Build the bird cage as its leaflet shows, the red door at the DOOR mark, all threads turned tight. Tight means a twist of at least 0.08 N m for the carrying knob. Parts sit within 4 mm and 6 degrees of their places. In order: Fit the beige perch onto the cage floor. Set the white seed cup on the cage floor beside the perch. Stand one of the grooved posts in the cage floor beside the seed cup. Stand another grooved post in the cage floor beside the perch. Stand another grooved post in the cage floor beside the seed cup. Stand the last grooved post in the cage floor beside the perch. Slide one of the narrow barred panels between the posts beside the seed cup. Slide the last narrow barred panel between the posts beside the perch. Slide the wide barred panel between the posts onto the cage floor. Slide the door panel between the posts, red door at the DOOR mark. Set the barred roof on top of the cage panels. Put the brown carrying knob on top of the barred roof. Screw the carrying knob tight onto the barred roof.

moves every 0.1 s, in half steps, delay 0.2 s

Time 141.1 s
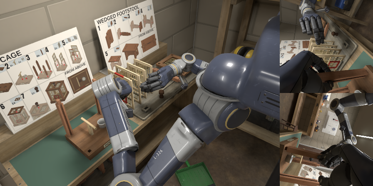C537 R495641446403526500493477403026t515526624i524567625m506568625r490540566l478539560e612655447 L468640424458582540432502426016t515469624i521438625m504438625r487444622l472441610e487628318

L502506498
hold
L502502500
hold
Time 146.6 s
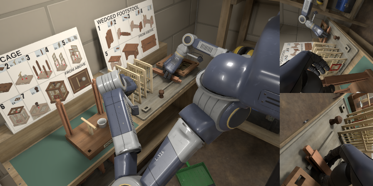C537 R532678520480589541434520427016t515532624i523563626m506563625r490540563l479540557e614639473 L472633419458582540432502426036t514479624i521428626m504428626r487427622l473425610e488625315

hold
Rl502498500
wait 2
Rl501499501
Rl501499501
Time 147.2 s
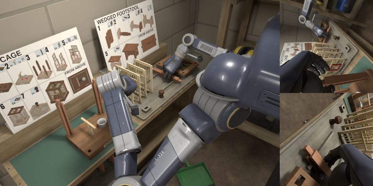C537 R532678520480589541434520427016t515532624i523563625m506563625r490540559l480538555e614639473 L472633419458582540432501426036t514479624i521428626m504428626r487427622l473425610e488625315

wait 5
R504482496 L507484495
R507462495 L511464489500498500500
R513438493502500502500e512486514 L518440484500498498500
R520420488504498504500 L522420482501496494500
R530410471507492509500 L522400486502488484500e461438505
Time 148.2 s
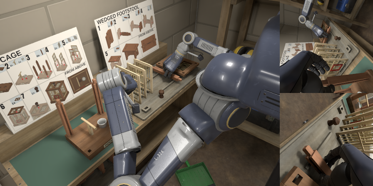C537 R532674520480589541435520427016t515532624i523563625m506563625r490540559l480537555e614639473 L473630418458582540433502426036t514479624i521428626m504428626r487427622l473425610e487624315

R540412454512488516500 L517386492503480474500e456426511
R542418436518484522500 L510382499504474464500e457424519
R537424422523480529500 L504386504505472458500e463426522
R523430410525478531500 L501398508505472460500
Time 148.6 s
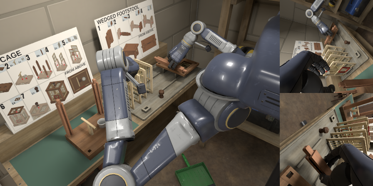C537 R538656514472585545437519425016t515532624i523563625m506563625r490540559l480537555e621639472 L478609416464586537440510421036t514479624i521428626m504428626r487427622l473425610e479611315

R501436403525478531500 L499412508504474464500
R477444403523478529500 L499434506503480472500
R461452405521478527500 L500456502502486482500
R447460407521480525500 L500478500
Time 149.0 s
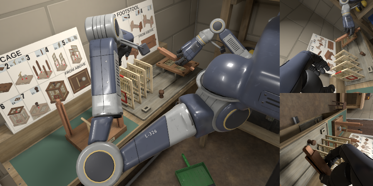C537 R541639496447566553445521419016t515532624i523563625m506563625r490540559l480537555e626648460 L479587417484592535463527411036t514479624i521428626m504428626r487427622l473425610e473597320

R438466410519482524500 L502494500500498498500
R432470411517482524500
R432472413518484522500 L502500498
R432472413518484522500
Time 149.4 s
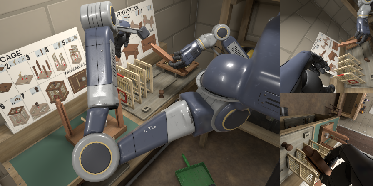C537 R529629475428546553453524415016t515532624i523563625m506563625r490540559l480537555e622653452 L479581418489593534471530409036t514479624i521428626m504428626r487427622l473425610e471593321

R432472413517484524500
R431472415519484524500e473492509
R430472415519482522500e467488520
R429472417518482522500e455486523
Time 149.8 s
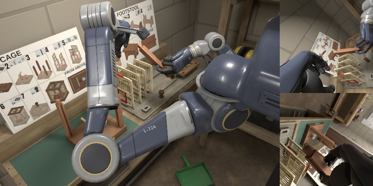C537 R513623456416526548459528413016t515532624i523563625m506563625r490540559l480537555e616654450 L479581417489593534471530409036t514479624i521428626m504428626r487427622l473425610e471593321

R431474417518484522500e449486522
R437476424518486520500e447484520 L502498500
R445478435514486518500
R459484453510490515500
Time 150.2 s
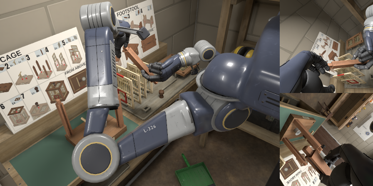C537 R496616438408505540464534413016t515532624i523563625m506563625r490540559l480537555e607651455 L479581417489593534471530409036t514479624i521428626m504428626r487427622l473425610e472593321

R474488469507494511500
R490494485504496504500
R498498498
hold
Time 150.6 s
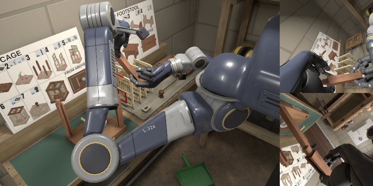C537 R486612426406492532467538414016t515532624i523563625m506563625r490540559l480537555e598648457 L478581417489593534471530409036t514479624i521428626m504428626r487427622l473425610e472593321

hold
R504498500
hold
L504506500502502500500
L502520504506502501500
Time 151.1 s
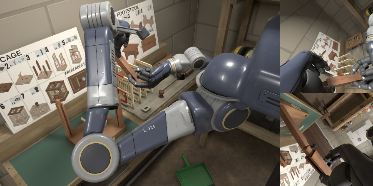C537 R486611426406491532468538413016t515532624i523563625m506563625r490540559l480537555e598648457 L479581417489593534471530409036t514479624i521428626m504428626r487427622l473425610e472593321

L499536510508504501500e508538497
L498546514506504503500
L498544514504502502500
L500536514
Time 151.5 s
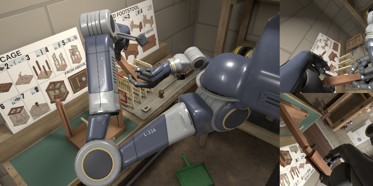C537 R486611426406491532468538414016t515532624i523563625m506563625r490540559l480537555e597648457 L478585419490592538469533411036t514479624i521428626m504428626r487427622l473425610e473598320

L501522510
L504508504
hold
hold
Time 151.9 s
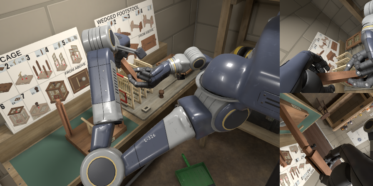C537 R486611426406491532468538413016t515532624i523563625m506563625r490540559l480537555e597648457 L477593422489591539468534412036t514479624i521428626m504428626r487427622l473425610e474605321

hold
Lt501496501i500506500m500506500r500505500l500504500
hold
Lt501496501i500506500m500506500r500505500
Lt500495500i500506500m500506500r500505500l500505500
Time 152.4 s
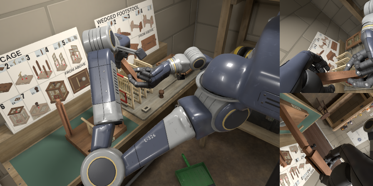C537 R486611426406491532468538413016t515532624i523563625m506563625r490540559l480537555e597648457 L477594422489591539468534412034t514478624i521429626m504429626r487428622l473426610e474605321

Lt500494500i500506500m500506500r500505500
Lt500494500i500506500m500506500r500505500l500505500
Lt500499499i500502499m500502499r500506500l500506500
Lt501490497i500505498m501503498r500507500l500509500
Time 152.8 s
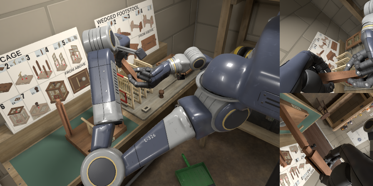C537 R486611426406491532468538413016t515532624i523563625m506563625r490540559l480537555e597648457 L477594422489591539468534412020t515472625i521437626m504437626r487435622l473432610e474605321

Lt502481494i499509497m501505498
Lt502475491i499512496m501507497
Lt502477492
Li499514495m500509496r500501500
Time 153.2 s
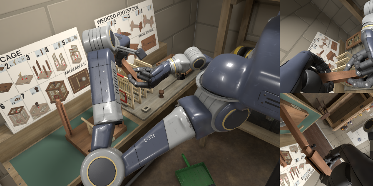C537 R486611426405491532468538414016t514532624i523563625m506563625r490540559l480537555e597648457 L477594422489591539468534412018t515471624i521438625m504438626r487443622l472441610e474605321

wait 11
Rt501511497i499494498m500494498l500499500
Rt499500500i500499500m500499500l500500501
Rt500499500i500502500m500502500l500501500
Rt500498500i500503500m500503500l500501500
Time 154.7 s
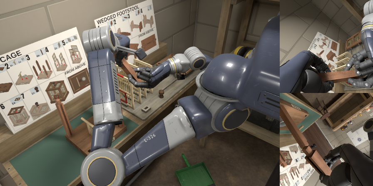C537 R486611426405491531468538413016t515532624i523563625m506562625r490540559l480537555e597648457 L477594422489591539468534412017t515469624i520438626m504438626r487444622l473442610e474605321

Rt500497500i500504500m500504500
Rt500494500i500506500m500506500r500500502l500500501
Rr500500504l500500502
hold
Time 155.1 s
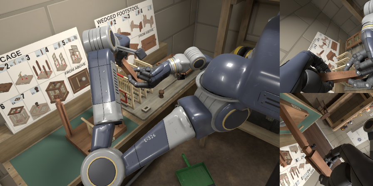C537 R486611426406491532468538413022t514529624i523566625m506566625r490540559l479538555e597648457 L477594422489591539468534412017t515469624i520438626m504438626r487444622l473442610e474605321

Rt501498500r500500504
Rl500501501
R508500499
R519500494r500500502l500501501
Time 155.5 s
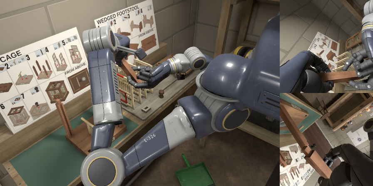C537 R486611426406491532468538413032t515524624i523571625m506570625r491540563l479538557e597648457 L477594422489591539468534412016t515469624i520438626m504438626r487444622l473442610e474605321

R531502492l500500501
R544502489l500500501
R544502487l500500501
R536502488
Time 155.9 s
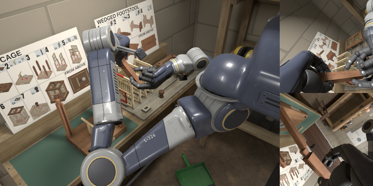C537 R489612424405491531468538413033t515523624i523571625m506570625r491540566l479539558e600650456 L477594422489591539468534412016t515469624i520438626m504438626r487444622l473442610e474605321

R523502493
R510500497
hold
hold
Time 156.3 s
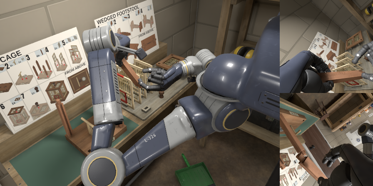C537 R496612422406491532468538413033t515523624i523571625m506570625r491540566l479539559e606653450 L477594422489591539468534412016t515469624i520438626m504438626r487444622l473442610e474605321

hold
Rt500502500i500499500m500499500 L491506489500504504500
Rt501510498i500495499m500496499r499500498l500501499 L477516477499508510500
Rt500503500i500498500m500499500r499500500l500501500 L456526461496512518500e515516480
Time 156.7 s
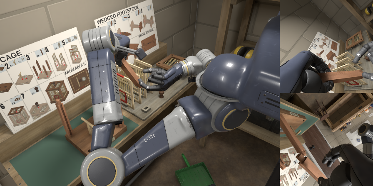C537 R496612422406491532468538413033t515523624i523571625m506570625r491540566l479539559e606653450 L477594422489591539468534412016t515469624i520438626m504438626r487444622l473442610e474605321

R502500500t500510498i500494499m500495499r500500498l501501499 L440536449493516523500e517514476
R499510506494502497500t499500500i500499500m500499500r500500501l501500501 L427544437493520527500e521518474
R497524512489506495500t500507498i500496499m500496499r500500498l500500499 L421550432492522531500e521518476
R492538519481508490500t500495502i500502501m500501501r500500501l500499501 L420552430490524531500e518518480
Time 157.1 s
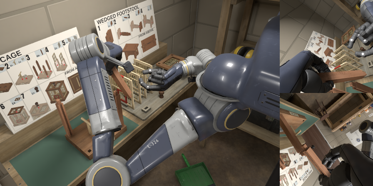C537 R496612422406491532468538413024t516529624i523567625m506568625r490540565l478540559e606653450 L467599414482591538457527414016t515469624i520438626m504438626r487444622l473442610e477609317

R487552527474512485500 L423554433490522531500e516514484
R482566534466516480500 L434564444493518527500e518518484
R479574538464516480500t500497500 L447574453493516521500
R482568536466514482500 L466580468494512515500
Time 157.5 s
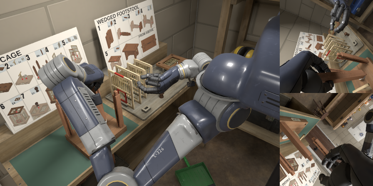C537 R494621427408504538465529411023t515529624i523567625m506566625r490540565l479539559e608655446 L449611399468587537439511422016t515469624i520438626m504438626r487444622l473442610e482613312

R484558532470514482500 L480578482497506510500
R489544523477510487500 L493564491
R494528515485506492500 L500544496500500502500e516518498
R499514508 L504522500500500502500
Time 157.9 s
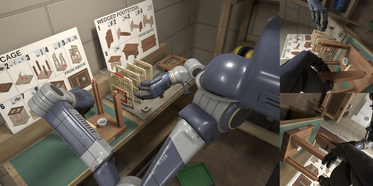C537 R489637434415528544457511410026t515526624i523567626m506567625r490540566l479539560e609656444 L439629391461584538431501428016t515469624i520438626m504438626r487444622l473442610e487621310

hold
L504498500
R502498500500500500500
hold
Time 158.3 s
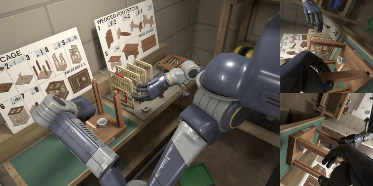C537 R488642437417534544455506411026t515526624i523567626m506567625r490540566l479539560e609655444 L439635391460584538431500428016t515469624i520438626m504438626r487444622l473442610e490623310

R504498500
hold
hold
hold
hold
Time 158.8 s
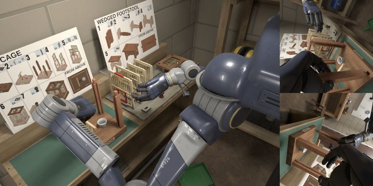C537 R488642437417534544455506411026t515526624i523567626m506567625r490540566l479539560e609655444 L439635391460584538431500428016t515469624i520438626m504438626r487444622l473442610e490623310

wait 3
L502500498
L502502498
L504506498
L504508498
L504508496
L502508498
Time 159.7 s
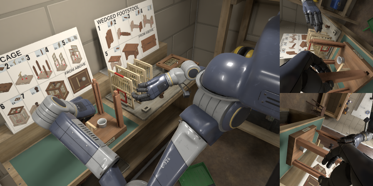C537 R488642437417534544455506411026t515526624i523567626m506567625r490540566l479539560e609655444 L439636391460584538431500428016t515469624i520438626m504438626r487444622l473442610e490624310

L502508498
L504508500
L504508500
L504510500
